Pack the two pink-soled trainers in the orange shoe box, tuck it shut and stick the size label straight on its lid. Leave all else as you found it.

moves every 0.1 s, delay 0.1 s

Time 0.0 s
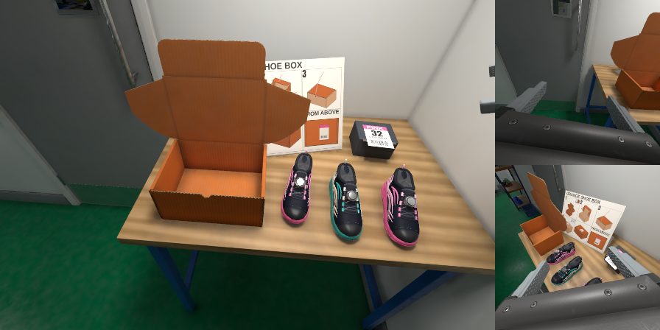C544 R603547343437553557560486579110e634488241 L374584309512523597598513484110e363599187

hold
R500498500 L500498500
R500493500e500493500 L500493500e500493500
R500486500e500486500 L500486500e500486500
R500479500e500479500 L500479500e500479500
R500475500e499477499 L500474500e499475501
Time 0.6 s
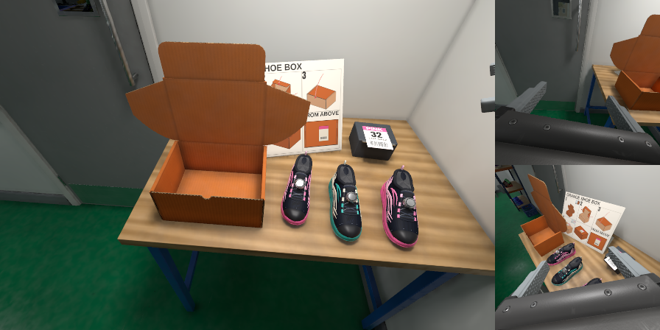C544 R603546343437553557560486579110e634488240 L374584309512523597598513484110e363599188

R500472500e499476499 L500472500e498473501
R500474500e499476499 L500474500e499475501
R500476500e500477500 L500477500e500477500
R500477500e500477500 L500477500e500478500
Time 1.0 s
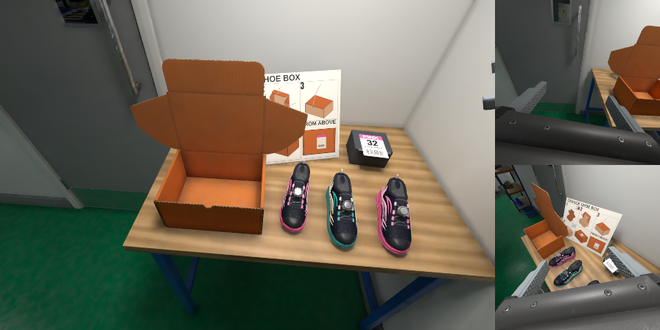C544 R603545343437553557560486579110e634487240 L374583309512523597598513484110e363598188

R500477500e500477500 L500476500e500477500
R500477500e500477500 L500477500e500477500
R500477500e500477500 L500477500e500477500
R500478500e500477500 L500478500e501478499
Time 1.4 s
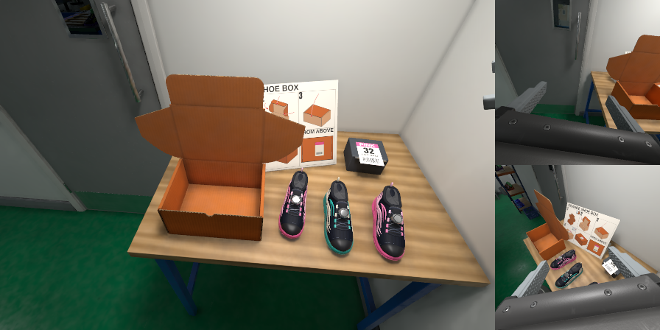C544 R603545343437553557560486579110e634487240 L374583309512523597598513484110e363598188

R500478500e500477500 L500477500e501477500
R500477500e500477500 L500477500e500477500
R500477500e500478500 L500477500e500478500
R500478500e500478500 L500479500e501478499
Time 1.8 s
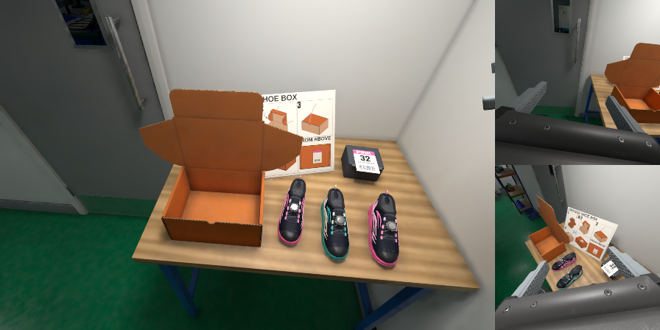C544 R603545343437553557560486579110e634487240 L374583309512523597598513484110e363598188

R500482500e501478501 L500482500e503481499
R500489499e502483502 L500489500e503487498
hold
hold
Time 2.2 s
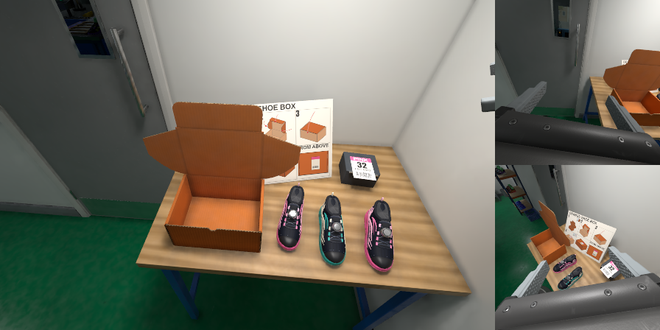C544 R603547343437553557560486579110e634488241 L374584309512523597598513484110e363599188

hold
L500499500
hold
R500499500
B501500504
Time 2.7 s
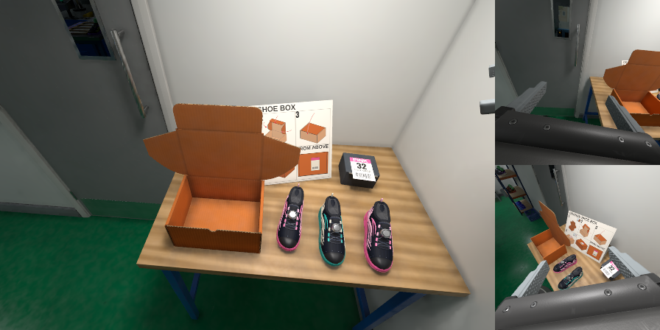C544 R603547343437553557560486579110e634488241 L374585309512523597598513484110e364599187

B504500511
B508500522
R499500502 L499500500 B512500533
R498500503 B515501543
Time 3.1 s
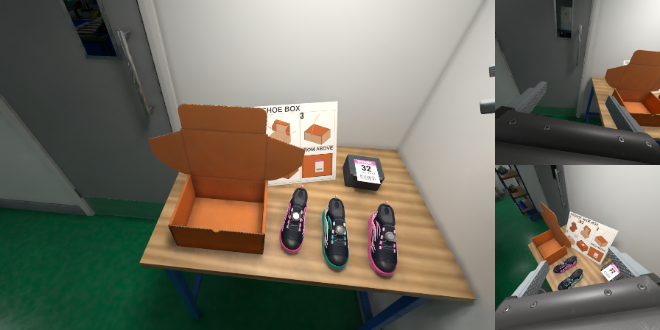C544 R603547343437553557560486579110e634488241 L374584309512522597598513484110e363599188

L498501500 B518501552
R498500502 B521501558
B524501565
B526502572
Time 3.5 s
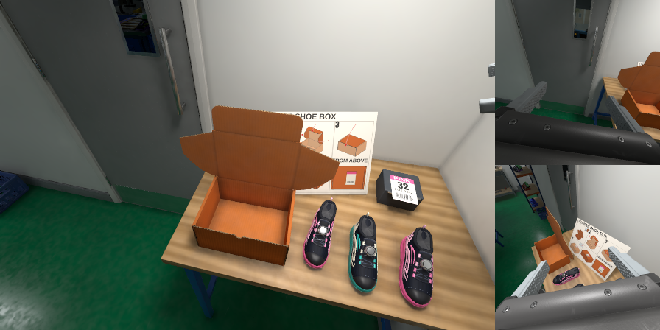C544 R603547343437553557560486579110e634488241 L374584308512523597598513484110e364599187

B528502579
L499500500 B529502582
B530502584
L499500499 B531503586
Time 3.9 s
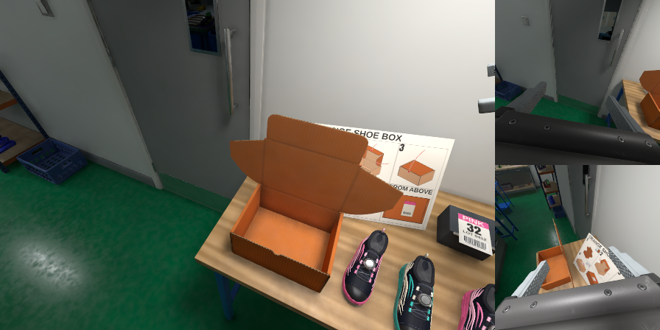C544 R603547343437553557560486579110e634488241 L374584308512523597598513484110e364599187

B531503585
R499500500 B530502584
B529502580
B529502579
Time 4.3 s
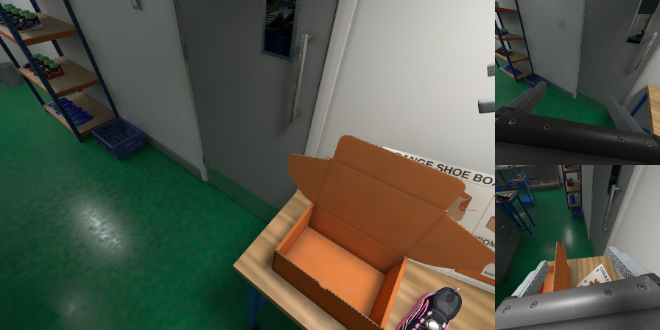C544 R603547343437553557560486579110e634488241 L374585308512523597598513484110e364599187

B527502574
B525502568
R500499499 L500500500 B522502561
B519501553
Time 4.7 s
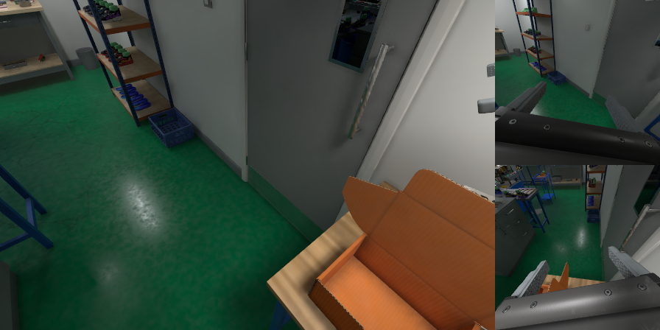C544 R603547343437553557560486579110e634488241 L374585308512523597598513484110e364599187

B516501545
R501499498 L501499499 B513501536
R501500498 L501499500 B509501526
B505501515
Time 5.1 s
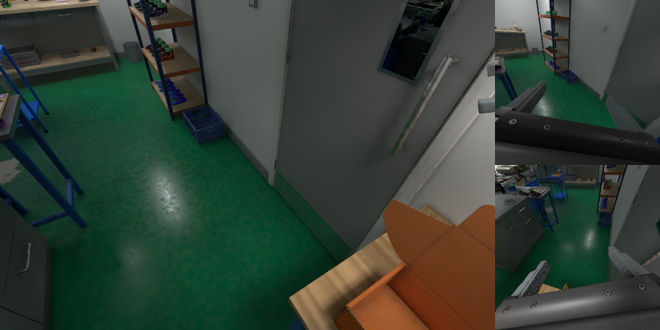C544 R603547343437553557560486579110e634488241 L374585308512523597598513484110e364599187

R502500498 L501499500
B500501496
R502499498 B500501488
B500501479
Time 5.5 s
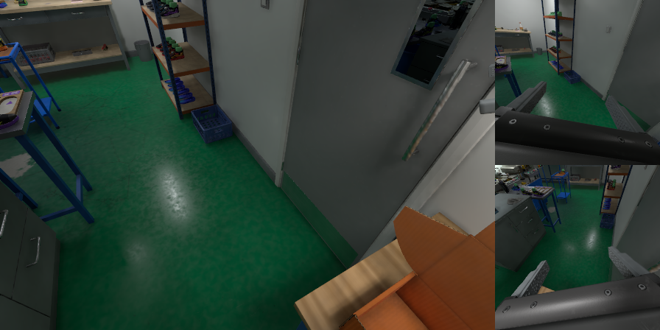C544 R603547343437553557560486579110e634488241 L374584308512523597598513484110e364599187

B500501471
R501500500 L501500502 B500501464
R501500499 B500501456
B500501449
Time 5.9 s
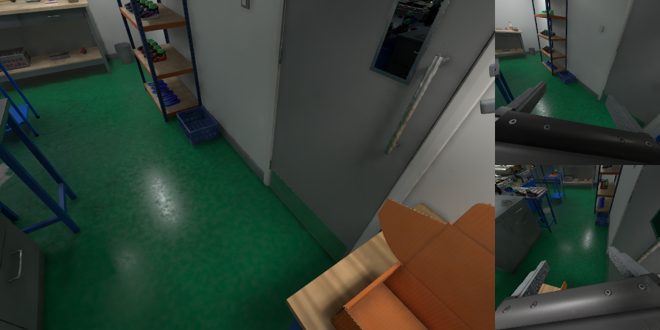C544 R603547343437553557560486579110e634488240 L374585309512523597598513484110e364599187

R501500499 L501500500 B500501443
B500501437
B500501431
B501501426
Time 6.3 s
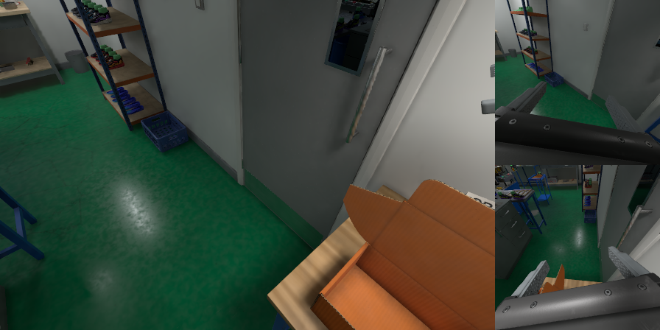C544 R603547342437553557560486579110e634488240 L374584309512523597598513484110e363599188

B501501421
L501500501 B501501418
R501500500 B500501415
R501500499 B500501414
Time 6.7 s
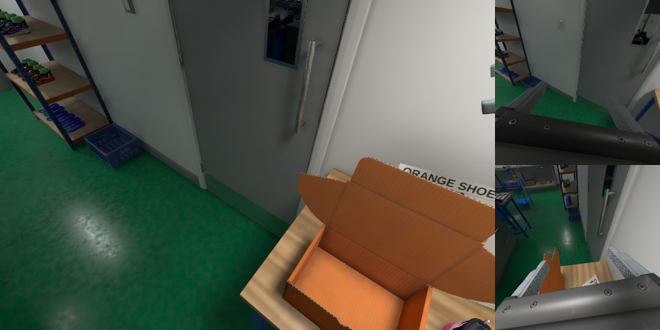C544 R603547342437553557560486579110e634488240 L375585309512523597598513484110e363599188

B500501411
B501501412
B501501412
B501501411
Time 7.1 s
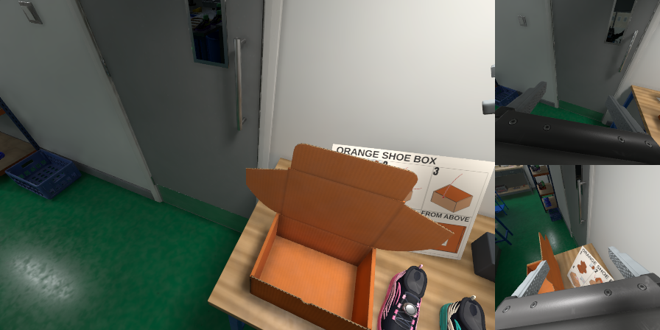C544 R604547342437553557560486579110e634488240 L375584309512523597598513484110e363599188

B501501412
B501501416
B501501418
B501501421
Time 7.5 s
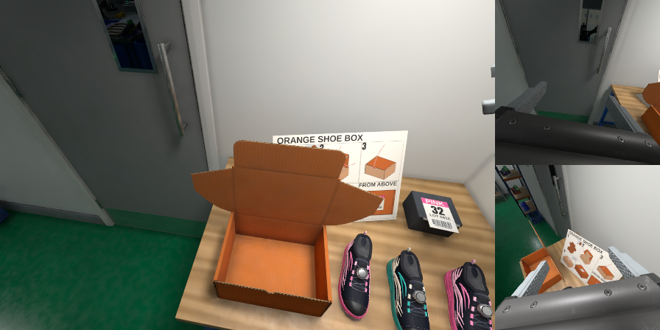C544 R604547342437553557560486579110e634488240 L375584309512523597598513484110e363599188

B501501426
L499500499 B501501432
R499500500 B501502438
B501502444
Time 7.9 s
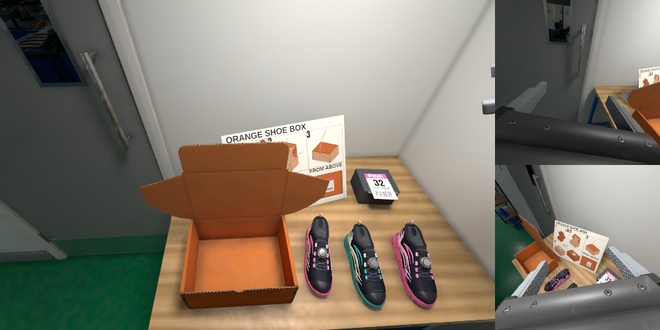C544 R604547342437553557560486579110e634488240 L375584309512523597598513484110e363599188

B501502450
B501502457
R499500501 B501502465
L499500499 B501502472
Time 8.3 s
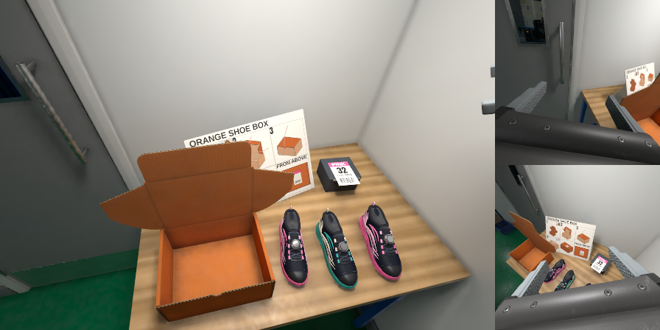C544 R603547342437553557560486579110e634488240 L374584309512523597598513484110e363599188

B501502480
B501502488
R499500501 L499500499 B498502497
B489502505
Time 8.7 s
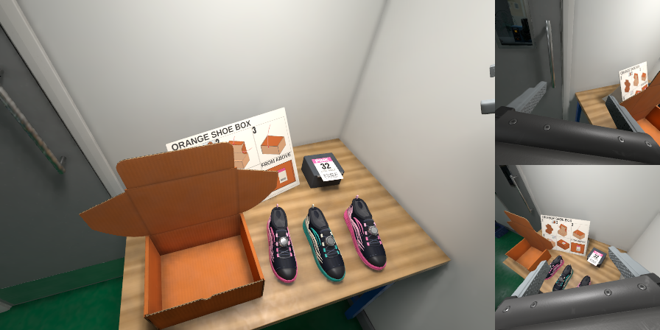C544 R603547342437553557560486579110e634488241 L374584309512523597598513484110e363599188

B475501514
R501498495 B460501527
R500497493 B447499537
L500498493 B439498540
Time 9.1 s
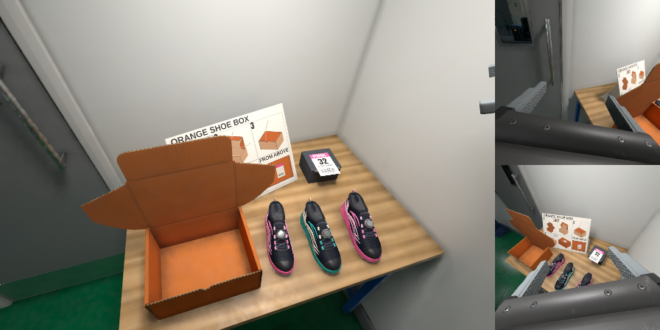C545 R603547342437553557560487579110e634488239 L374585308512523596598513484110e364599186

B437498541
B439498538
B446498534
B455498530
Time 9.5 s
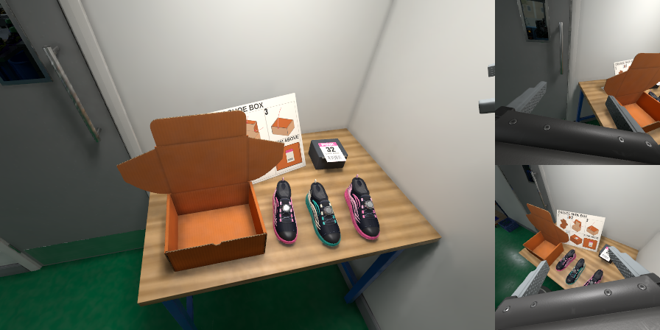C544 R603547343437553557560486579110e634488242 L374584308513522597598513484110e364599188

B469498522
B485498514
R500501504 L499501505
L500502507
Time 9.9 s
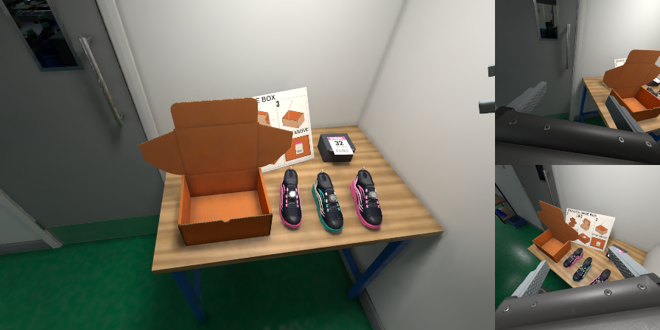C544 R603546343437552557560486579110e634488243 L374584309512522597598513484110e363599189

R501502504
hold
hold
hold
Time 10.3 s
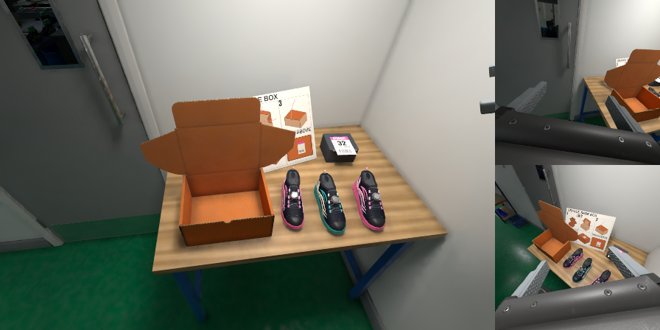C545 R603547343437553557560486579110e634488240 L374584308512523597598513484110e363599187

hold
hold
hold
hold
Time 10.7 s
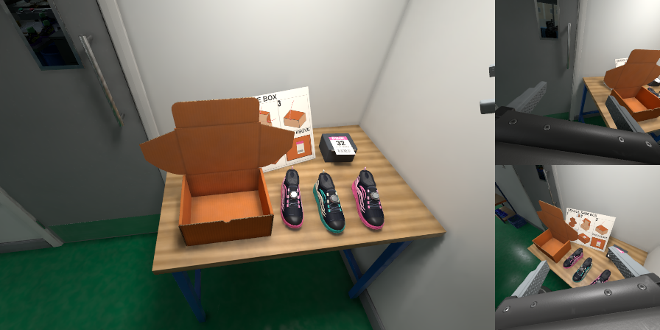C544 R603547343437553557560486579110e634488240 L374584308512523597598513484110e364599187

R495507500505501505478e516517496 L503506510502502503460 B500500500
R488517503509502511500e532536495 L506514524503504508460
R479530506512501517500e544554503 L511523539503505515460
R474537507511499520500 L517525547502505520460
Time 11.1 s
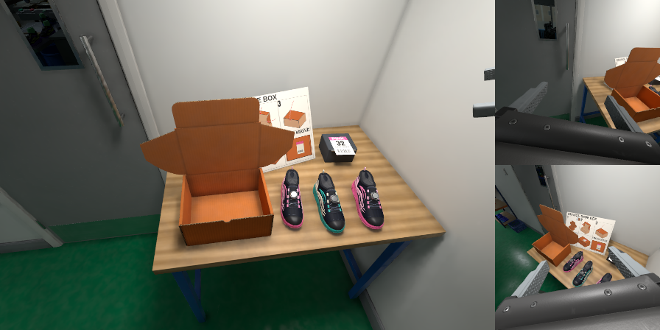C544 R601550343435546561562486577105e640494240 L375587313514521597597517482099e364600191

R470542506506498518500 L522523549499502525460
R468543505501498514500 L525519545495498528470
R469542505497499508500 L522512533492495526500
R471541505494500504500 L519506522491494521500e483478554
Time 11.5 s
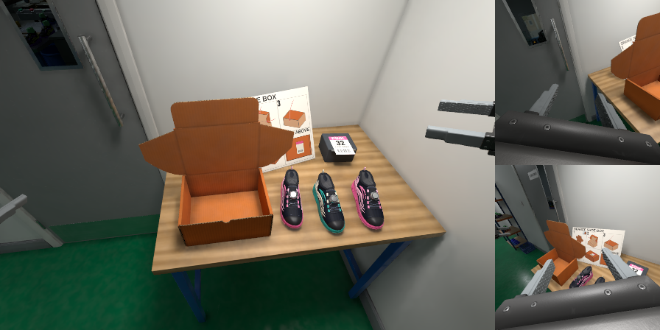C544 R590565345426524563563493577088e653515247 L383596330510526596586546479062e357600207

R473542507491502501500 L516502515491494516500
R472544510488504499500 L515500511491494513500
R474543512487506497500 L513500508492494510500
R476540512488507496500 L510498506493495508500
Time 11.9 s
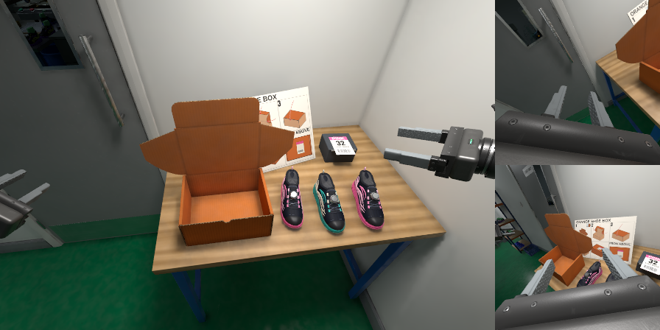C544 R579581348426527562565503576088e658529259 L390597338495538592575562479040e352592228

R481533510490507496500 L508499505494496506500
R485526508492507496500 L506497504495497505500
R489519506493506497500 L509497505495498505500e502467545
R491516506494505497500 L507497504495498504500e498450536
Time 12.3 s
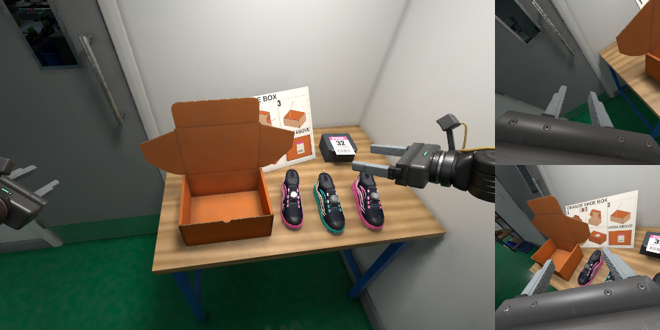C544 R571595352434540563572510569088e660546267 L393597339486544589570568478040e353584248

R492516506494504497500 L505498503496497503500e499438530
R492516506495505497500 L505500502496497502500e501437526
R491517506494506497500e488553517 L505500501495498502500e506436526
R489520507493507496500e484551524 L507500502494498503500e515432530
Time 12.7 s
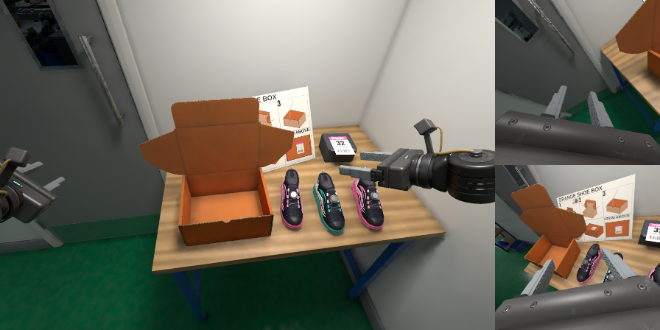C544 R567601355439547564576513563088e659565271 L396596341481547586568570477040e353564260

R487525509491508496500 L505499502494497504500e523427533
R485529512490510495500 L505497504493495504500e533427537
R484533513489512494500 L508496504490494504500e543431539
R483533514489513493500 L515495507484493505500e555434542
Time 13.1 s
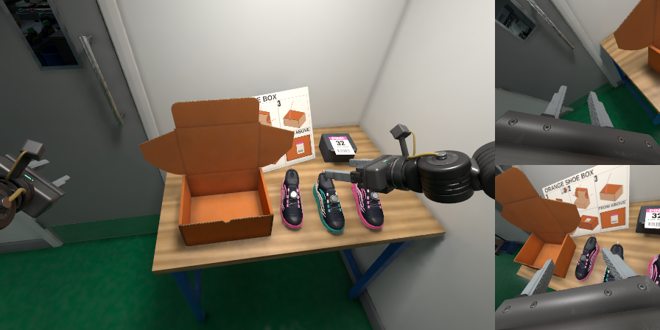C544 R563610359449556565583515553088e651583283 L398595342476552582566571475040e360538272

R483533514488513493500 L522494509479493504500e558437535
R484532513488513493500e460506551 L528495513474496499500e545452520
R485530512489513493500e463494547 L533497516472501492500e524475507
R486527511490512493500e464489543 L531501519474508484500e500498499
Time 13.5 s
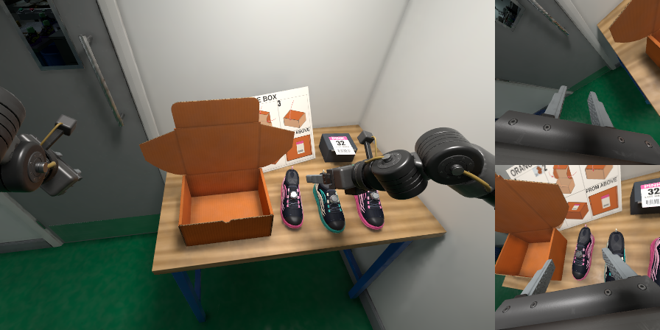C544 R556623364465570562592515536088e636591301 L405593345467569564566566463040e379515285

R486526510491512493500e463490539 L526505520477513479500
R486526510491512493500e462487537 L519508521482518476500
R485527511490513493500e460479539 L517509522486521474500
R486529513489515493500e456473539 L514510523490523473500
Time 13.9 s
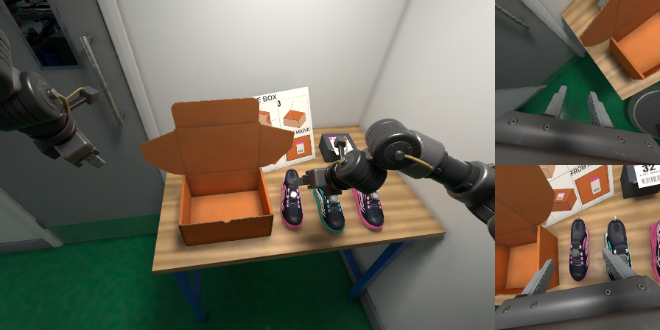C544 R551634368481580558598510519088e623587317 L417595353493591542570534437040e378516285

R487529513490515493500e453474535 L511510521492523475500
R488525510491513494500e458481527 L506509517495519480500
R491518507493509495500e468489518 L504507511498514485500
R496509503496505497500e481493510 L502504505499507492500
